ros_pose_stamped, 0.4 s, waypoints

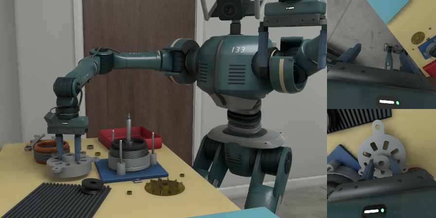R 570 -259 59, 1 0 -100, 55 -83 0, 40. L 456 352 356, 0 0 -100, 0 -100 0, 110. Base. Camera 1206 612 381, -77 -61 -17, -62 78 1
right_pose: {position: {x: 0.5700, y: -0.2593, z: 0.0592}, orientation: {x: -0.957, y: -0.289, z: -0.005, w: 0.000}}
right_gripper: {position: 0.0405}
left_pose: {position: {x: 0.4555, y: 0.3521, z: 0.3559}, orientation: {x: 1.000, y: 0.001, z: 0.000, w: 0.000}}
left_gripper: {position: 0.1100}
base: {forward: 0.0000, left: 0.0000, turn_left: 0.000}

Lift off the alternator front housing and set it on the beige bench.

right_pose: {position: {x: 0.5700, y: -0.2593, z: 0.0432}, orientation: {x: -0.957, y: -0.289, z: -0.005, w: 0.002}}
right_gripper: {position: 0.0305}
left_pose: {position: {x: 0.4553, y: 0.3522, z: 0.3564}, orientation: {x: 1.000, y: 0.001, z: 0.000, w: 0.000}}
base: {forward: 0.0000, left: 0.0001, turn_left: 0.000}
